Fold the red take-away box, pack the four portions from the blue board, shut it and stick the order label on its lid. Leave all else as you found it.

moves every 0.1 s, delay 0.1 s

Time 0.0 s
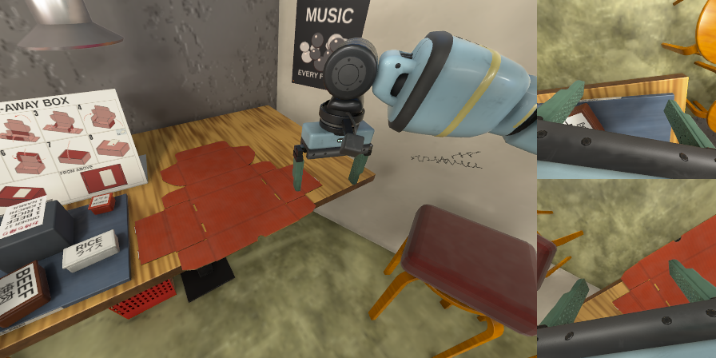C539 R529574335501600500402501483110e597530301 L366591259500600500402500482110e361527183 E490540

hold
E490510
E465533
E434562
E410584
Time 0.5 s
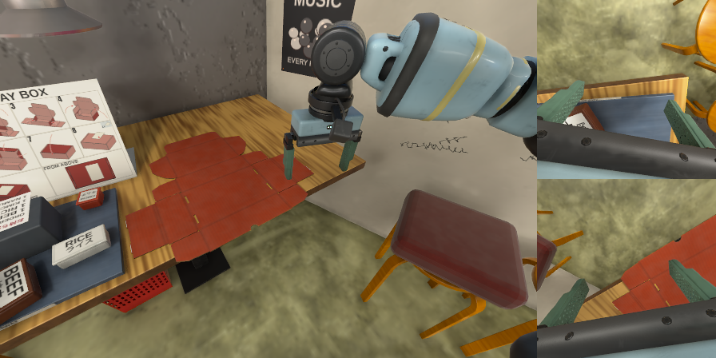C543 R521573338501600500403501475110e591528308 L364590249500600500403500475110e365525173 E486544

E405588
E423572
hold
hold
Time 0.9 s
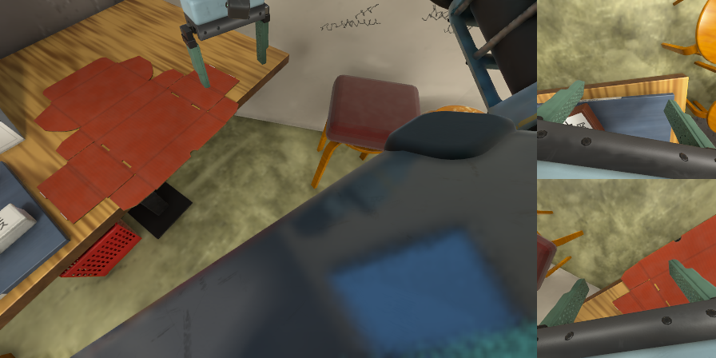C563 R480567343501600500419501442110e557522341 L366584204500600500419500442110e395519133 E464564

hold
hold
hold
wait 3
L500501501500501500500
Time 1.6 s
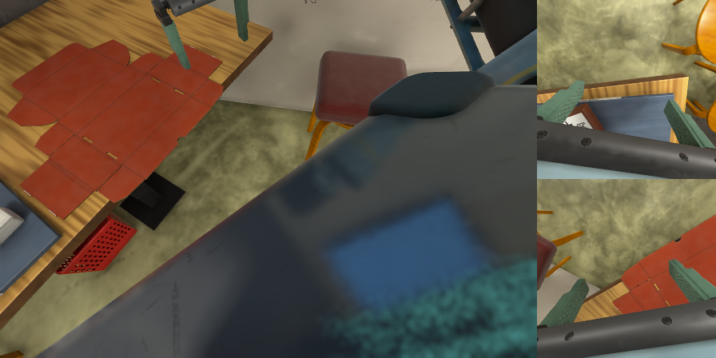C565 R476567343501600500421501439110e552522344 L368583199500600500421500438110e400519130 E462566

L499502504501503501500
L498504507501505502500
L498506510502507503500
L497507514502510504500e494513503
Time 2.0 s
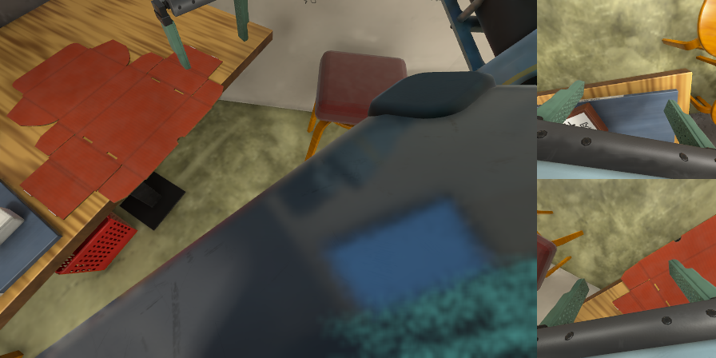C565 R476567343501600500421501439110e552522344 L367585201498600501418499443110e399520130 E462566

L496508517503513505500e492517506
L496509522504515506500e492518505
L497509526504517508500
L498508532504519510500
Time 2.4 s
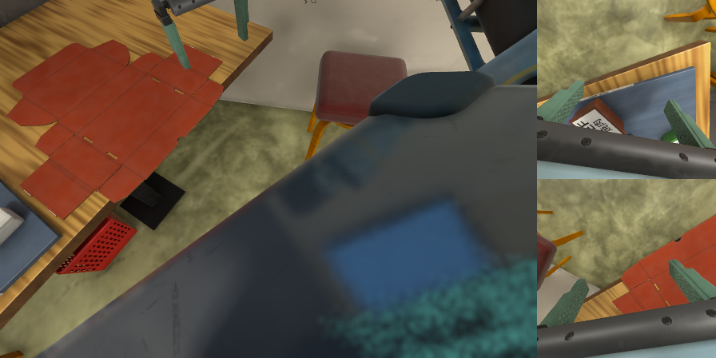C565 R476567343501600500421501439110e552522344 L365588209491599507408494460110e396526132 E462566

L498507537505522511500
L498504542507524512500
L498500548508524515500
L497494553510524518500e487520520
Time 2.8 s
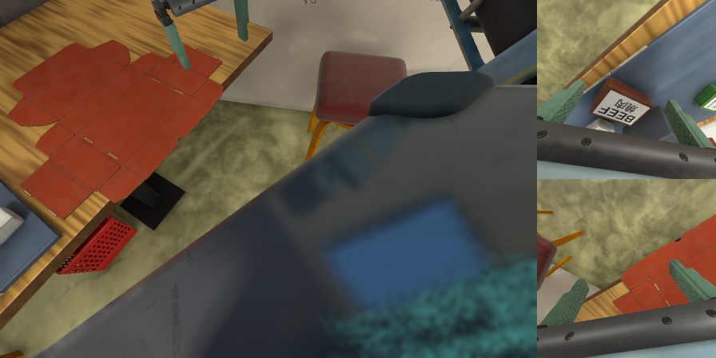C565 R476567343501600500421501439110e552522344 L364591226478595520402480491110e391535138 E462566

L495486556512525520500
L493476559515525523500
L494468559517524525500e493509515
L495458559518524527500e493504515
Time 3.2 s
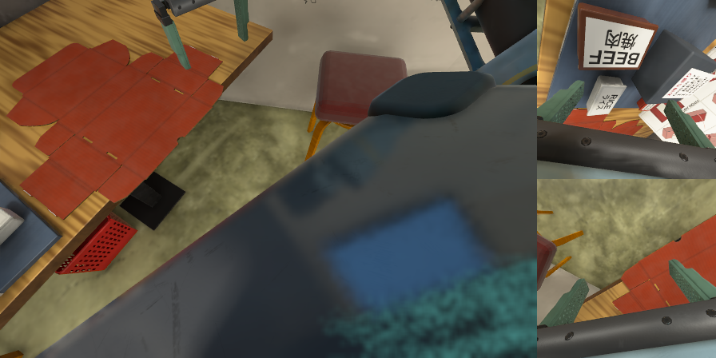C565 R476567343501600500421501439110e552522344 L362584251463579548416449519110e386543147 E462566

L500450557519524530500e494502513
L507446553519525532500e494500513
L517443549519526533500e495500512
L527440545518527534500e495500513
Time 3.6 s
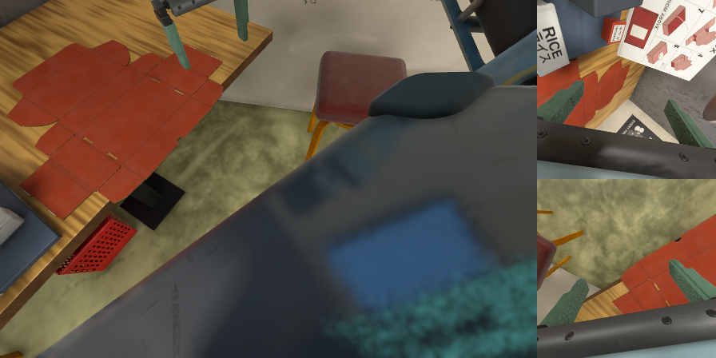C565 R476567343501600500421501439110e552521344 L363562275459543580457413525110e383543153 E462566

L538442539517528536500e495498515
L548447532516529538500e495497515
L556453524515529540500e495495514
L563461517514529541500e495493516
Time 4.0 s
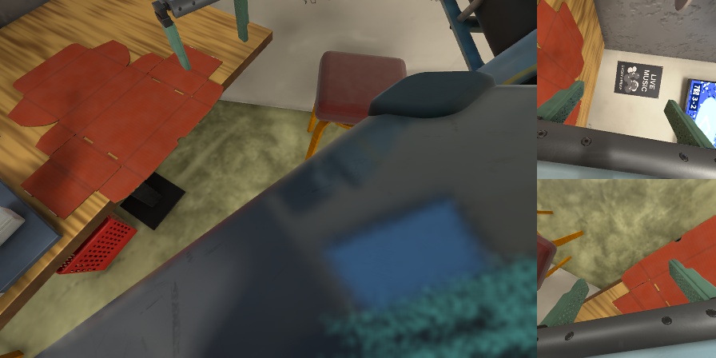C565 R476567343501600500421501439110e552522344 L381538291485504599518402507110e381544160 E462566

L567472509513528541500e495493514
L568482502512528542500
L566495496510528542500
L562506490509528542500
